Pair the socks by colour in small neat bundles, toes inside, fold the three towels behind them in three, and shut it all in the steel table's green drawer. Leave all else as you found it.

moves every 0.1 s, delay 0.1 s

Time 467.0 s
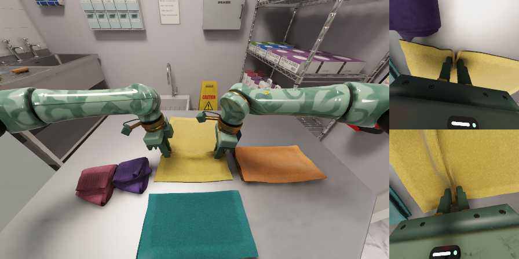C540 R520595325486599501505500600016e592528293 L476594328518598500505500600015e403532293 E500540

hold
R500503500500500500496 L499503500500500500496
hold
L499503500499500500497
hold
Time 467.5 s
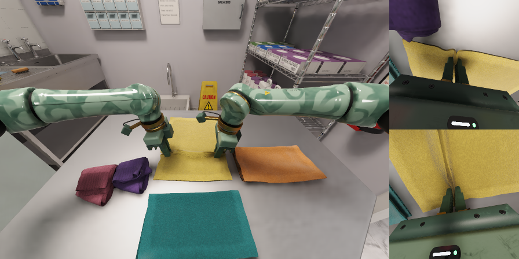C540 R520595325486599501505499600007e592528293 L476594328518598500505499600007e403532293 E500540

R500504500500500500497
hold
hold
R500503500
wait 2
R500496500 L499497500
R501489500499500500500 L499489500
R501480500 L499481500
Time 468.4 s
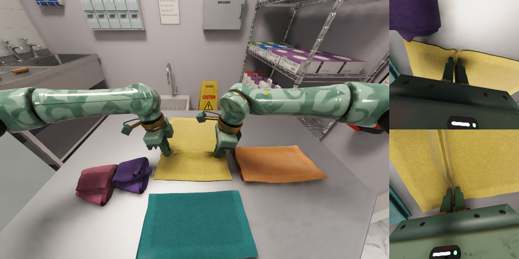C540 R520594325486599501505499600007e592528293 L475593327517598499505500600006e403531293 E500540

R501473499 L499474499
R501471499 L499472499
R501473499499499500500 L500472500500500501500
R501471499 L501471499
R501469498 L501469497
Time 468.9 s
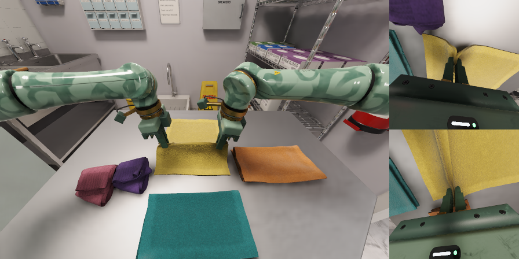C540 R521582325486599500505500600007e592521291 L475581327517599499505500600006e404524291 E500540

R501469496 L501468495
R501472494 L501470494
R502479493 L502477492
R502485490 L502484489
R502491485499499500500 L502490484499500500500
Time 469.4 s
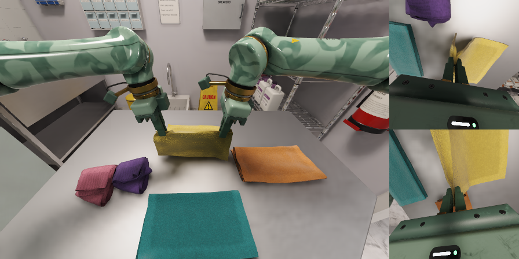C540 R521568323486599500505501600007e593514289 L476566325517599499505500600006e404516289 E500540

R502494480 L501493479499499500500
R502496475498499500500 L502495472498499500500
R502496471498499500500 L502496468498499500500
R502498469498499500500 L502497467498499500500
R502499470498499500500 L501498468498498500500e493491491
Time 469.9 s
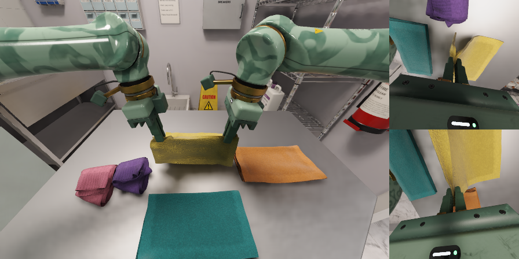C540 R522564312486599498503503600007e597512286 L477562313517599498504502600006e401512286 E500540

R501499471497499500500 L501499469497498500500e494492492
R501499472497499500500 L501500470497499500500e495493493
R501499473497499500500 L501500471497500500500
R501499474496499500500 L501499472498499500500
R501500475496499500500 L501499474498499500500
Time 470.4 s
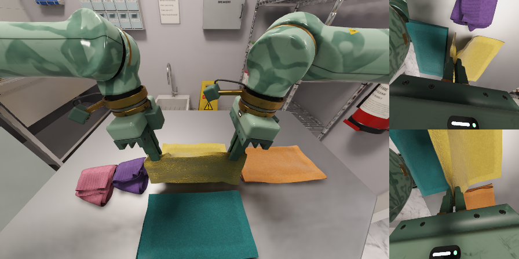C540 R523564298486599494502506600007e601512283 L477562297517598495502505600006e398508282 E500540

R500500478497499500500 L500500477497499500500
R500500482498499500500 L500500481
R500500486498499500500 L500499485
R500499491 L500499491
hold
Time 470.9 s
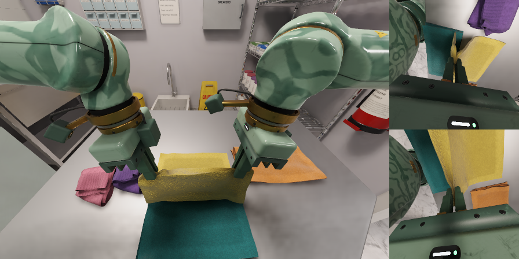C540 R523564287486599490500510599007e602513282 L477562286517598492501508600006e397506280 E500540

R500500500499500500500 L500500500499500500500
hold
hold
R500499499
hold
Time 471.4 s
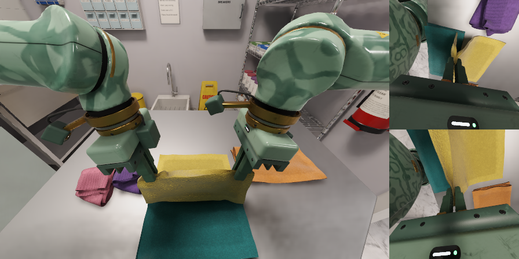C540 R523564287486598489500511599007e602513282 L477562286517598491501509600005e397506279 E500540

hold
hold
hold
hold
hold
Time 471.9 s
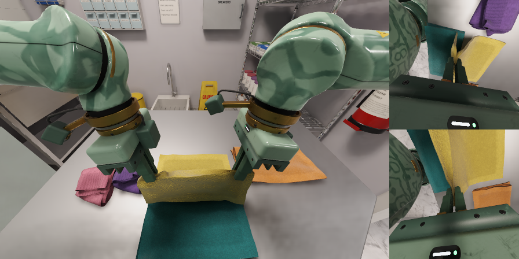C540 R523564287486598489500511599007e602513282 L477562286517598491501509600005e397506280 E500540

hold
hold
hold
hold
hold
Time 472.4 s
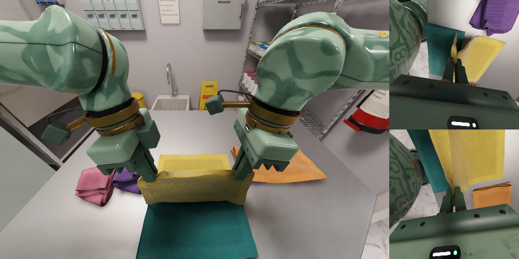C540 R523564287486598489500511599007e602513282 L477562286517598491501509600005e397506280 E500540

hold
hold
hold
R500501505497500500500 L500501506498500500500
R500503511495500501500 L499502513496499500500
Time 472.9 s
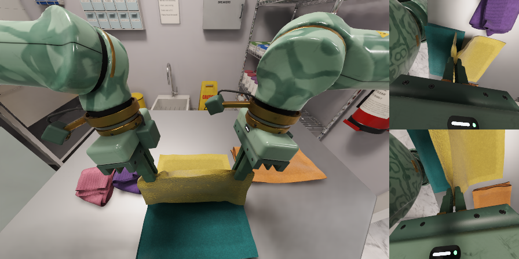C540 R523564287486598489500511599007e602513282 L477562286517598491501509600005e397506280 E500540

R499506518492500501500 L499504520494499499500
R499507521491500501500 L500506524493499499500
R499508522490500501500 L499508525492500499500
R500509522490500501500 L499510524492500498500
R500511522490501501500 L499511523493499498500
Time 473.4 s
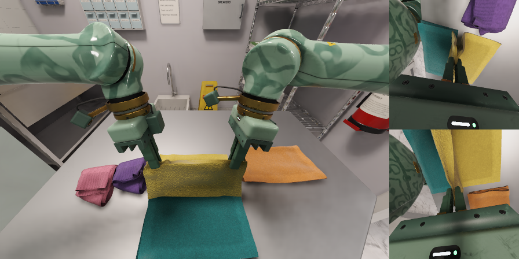C540 R523567296484596476500524597007e600517286 L477565296518596480500520598005e399512284 E500540

R499511522490501501500 L499512523493499498500
R499513521489500501500 L499514523493499498500
R500515520490500501500 L499516522493499498500
R500517518491501501500 L499517520494499498500
R500518517491501501500 L500518518494499497500
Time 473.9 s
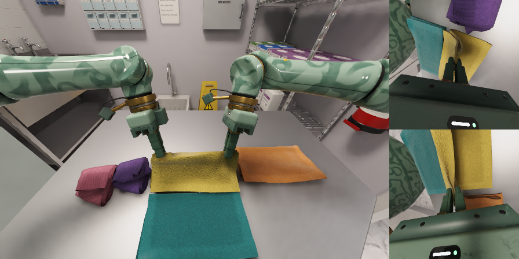C540 R522573307482589458500542591007e593523291 L477572308522592468500533594005e403520289 E500540

R499519516492500500500 L500520517493499498500
R499520515493500500500 L499522516493499498500
R500520512494500500500 L500521513495499499500
R501518510495500500500 L500519510496499499500
R500514507497500500500 L500515508497499499500
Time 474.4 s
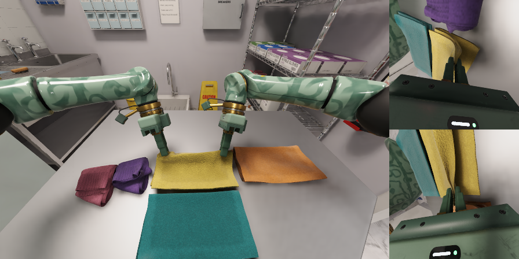C540 R522584316481582446500555584007e585530296 L477583317526587457500544590005e408529294 E500540

R500511505498500500500 L500512506497500499500
R500506502 L500506503
hold
R500499499 L500499498
hold
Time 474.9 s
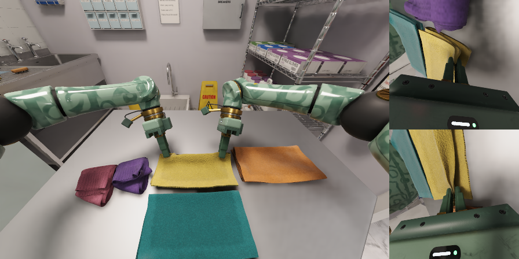C540 R522589318481580443500558582007e582533297 L477588320527585454501548588005e410534296 E500540

hold
hold
R500499505500501500508 L500499504501500500510
R500498511500501500517 L500499510503500500519
R500498520 L501499518
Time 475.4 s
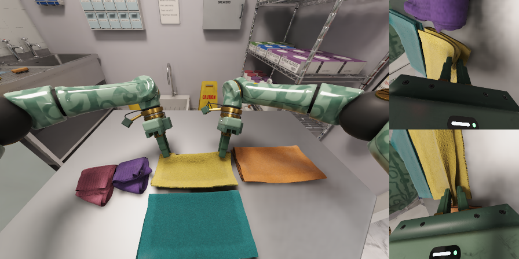C540 R522589320480580444501557582024e582533298 L477588322527585455500547589024e410534296 E500540

R500497526500500500503 L501498524501500500503e517508507
R500496525502500499500 L500497521501500500500e514510506
R500495518504501499504 L499496515503501500504e508506503
R501491510509504499500 L499492508508504501500e501498500
R502488505514506499504 L499488504512507502504
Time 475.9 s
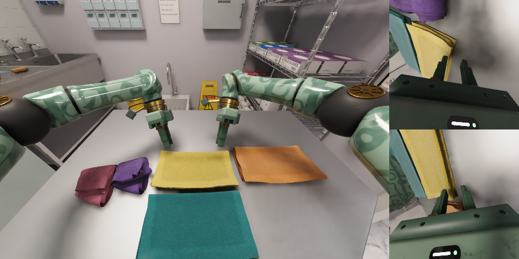C540 R522587331480582447502555584031e572532299 L477586331527587458502543590031e416536298 E500540

R502483503516507499500 L499483501514508502500
R501479502516507499503 L498480501513507501503
R502476501514506499500 L499478501512507501500
R503476500513506499500e519480489 L499478501511506501500
R503480500510505499500e514482490 L499480500509505501500
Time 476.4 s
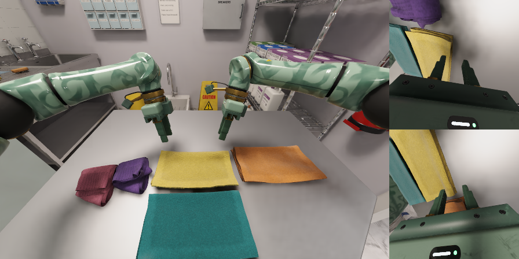C540 R523577333478594473514530594038e585525295 L476577332520595476513521597038e413531296 E500540

R502484499508503499500e510489493 L499484499506504501500
R501491499 L500491499
R501496499501501500503 L500496500501501500503
hold
R499499500500500500500
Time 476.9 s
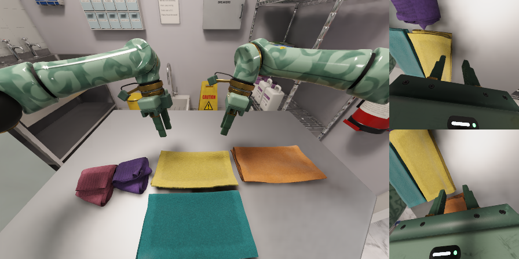C540 R524572332478596483518521596041e589520292 L476572333518597483518514597041e411527295 E500540

hold
hold
hold
B498500500
B492499500
B483499500
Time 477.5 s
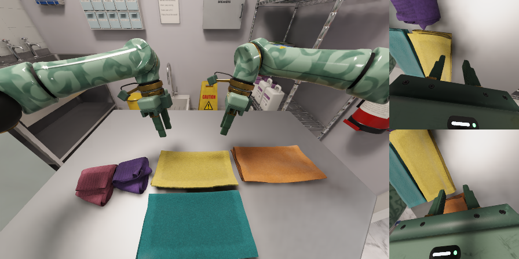C540 R524572333478596483518521596041e589519292 L476572333518597483518514597041e411527295 E500540

B474498500
R500498497 B465497500
L500499498 B457496500
B450496500
B443496500
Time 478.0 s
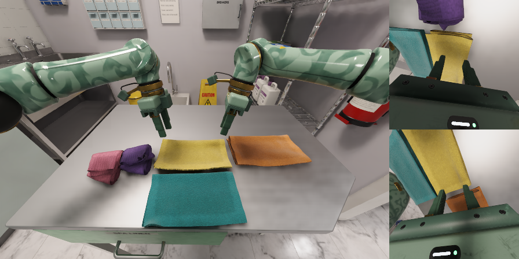C540 R524572332478596483518521596041e589519294 L476572332518597483518514597041e411527298 E500540

B438495500
B433495500
B430495500
B428495500
B428494501
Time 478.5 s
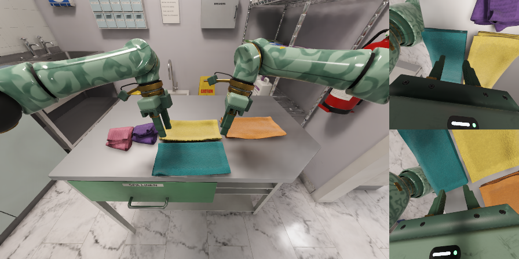C540 R524572333478596483518521596041e589520296 L476572333518597483518514597041e411527299 E500540

B428494501
B429494500
B432495500
B436495500
B441495500
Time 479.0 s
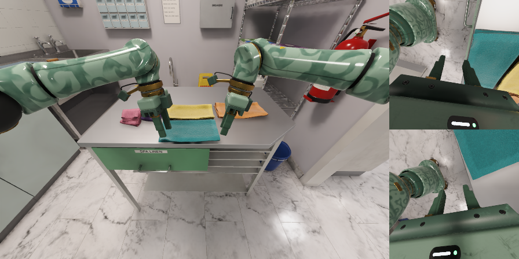C540 R524572333478596483518521596041e589520296 L476572333518597483518514597041e411527299 E500540

B447496500
B454497500
B462497500
B470497500
B479498500
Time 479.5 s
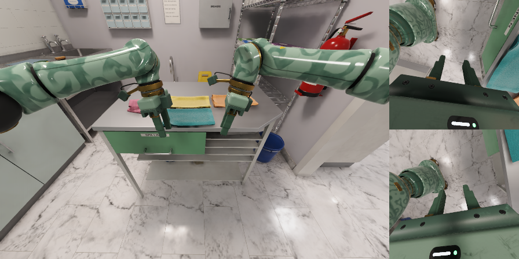C540 R524572333478596483518521596041e589520294 L476572333518597483518514597041e411527297 E500540

B488499500
hold
hold
hold
hold
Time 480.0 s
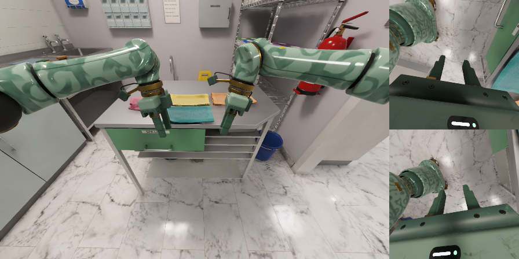C540 R524572332478596483518521596041e589520292 L476572332518597483518514597041e411527295 E500540

hold
L493504501504499500500
L485510503509498501500
L478516504514496502500
L475521506517495502500
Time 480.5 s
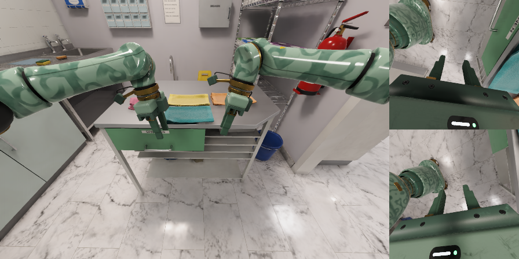C540 R524572333478596483518521596041e589520292 L472575333517598491516506599041e408528294 E500540

L475525508518495502500
L476528509518495502500
L478530510518496502500
L480531511518496502500
L482534512517495503500
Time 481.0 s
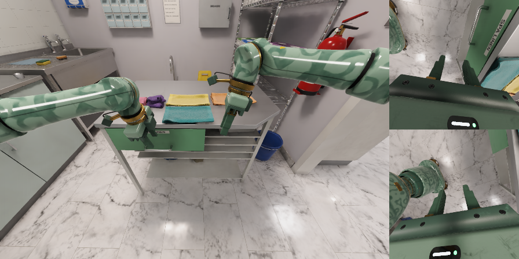C540 R524572333478596483518521596041e589520292 L459589339514596524507475596041e393538286 E500540

L483536513517495503500
L485540515517496503500
L485543517516496504500
L488543517515496504500
L490541517514496503500
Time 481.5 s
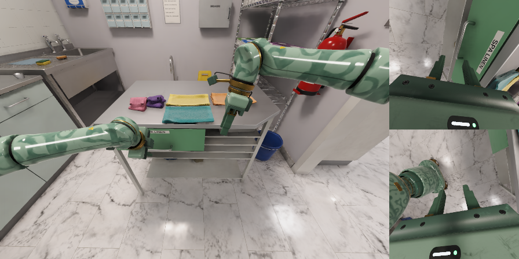C540 R524572333478596483518521596041e589520292 L451610347505585552502448585041e387552281 E500540

L493534514512497502500
L495526511509498502500
L497515506
hold
hold
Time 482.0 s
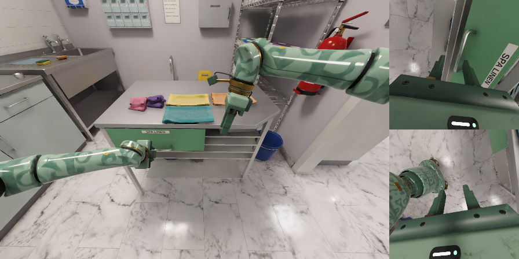C540 R524572333478596483518521596041e589520292 L448624352501577564501436577041e389563280 E500540

hold
L501499501500499500497
L501500504
L501500505
L501500505
L501500506501500500497
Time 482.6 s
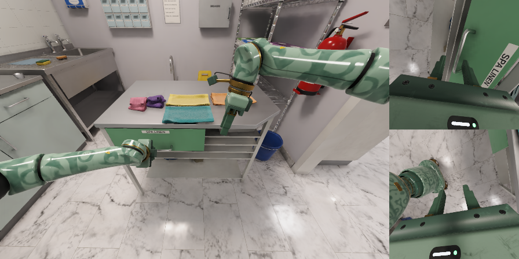C540 R524572333478596483518521596041e589520292 L449624354500577564500436577038e390563280 E500540

L501501506e503497504
L501501505e503497504
L501501505
L501501504
L501501504
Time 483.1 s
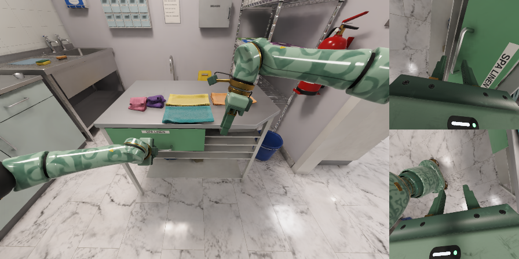C540 R524572332478596483518521596041e589519292 L449625357500576565500435576035e392563282 E500540

L500501505500500500497
L500502505
L501502505
L501502505
L500502505
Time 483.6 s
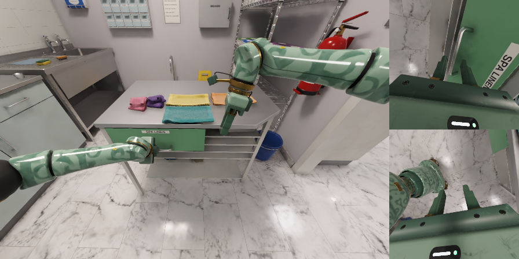C540 R524572332478596483518521596041e589519292 L450626360500576565500435576032e393563283 E500540

L500502504
L500502504
L501503504
L500503504
L500503504
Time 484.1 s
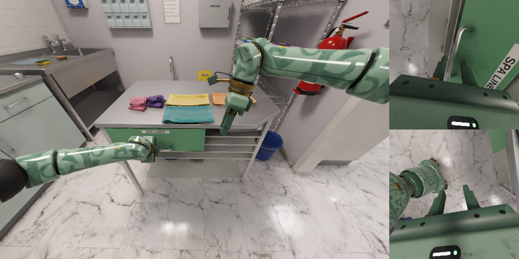C540 R524572332478596483518521596041e589519292 L450628362500576565500435576032e395564284 E500540

L500503504
L500503504
L500503503
L500504503
L500504503
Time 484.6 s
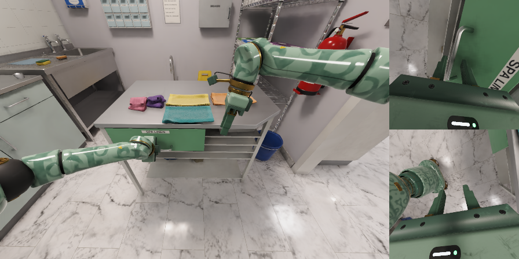C540 R524572332478596483518521596041e589519292 L450630365500576565500435576032e397565285 E500540

L500504503
L500504503
L500504503
L500504502
L500504502
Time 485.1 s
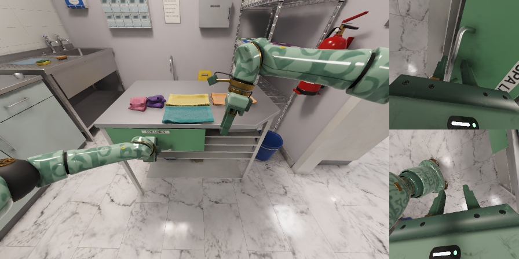C540 R524572332478596483518521596041e589519292 L450632367500576565500435576032e399566286 E500540

L500504502
hold
hold
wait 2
L500499500500500500468
hold
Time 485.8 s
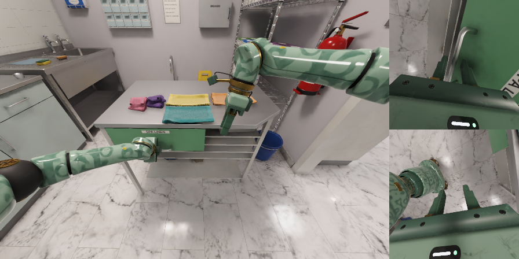C540 R524572332478596483518521596041e589519292 L450634367500576565500435576032e399567286 E500540

hold
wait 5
L500499499
L500499497
L500499494
L500499492
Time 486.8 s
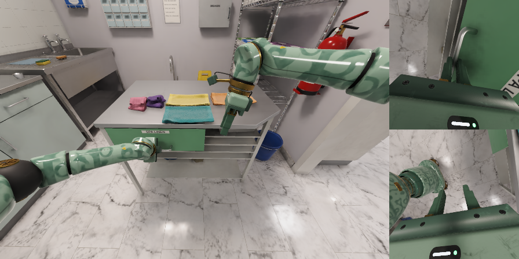C540 R524572332478596483518521596041e589519292 L450634367500576565500435576011e399567285 E500540

L501499490
L501499490
L501499490
hold
hold
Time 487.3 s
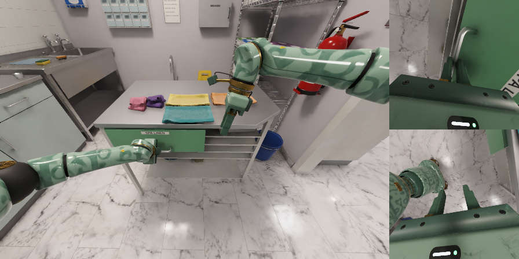C540 R524572332478596483518521596041e589519292 L450634365500576565500435576011e398567284 E500540

hold
L500499494
L500499489
L500499483
L501499478
L501499476499500500500
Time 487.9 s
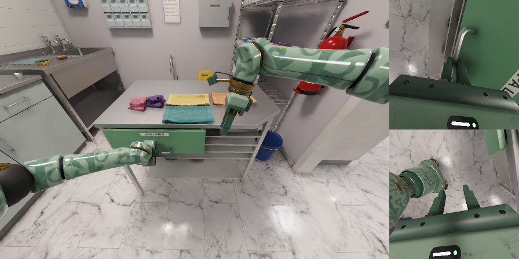C540 R524572332478596483518521596041e589519292 L450634361500576565500435576011e397567283 E500540

L501499474
L501499474
L501499474
L501499474
L501499474
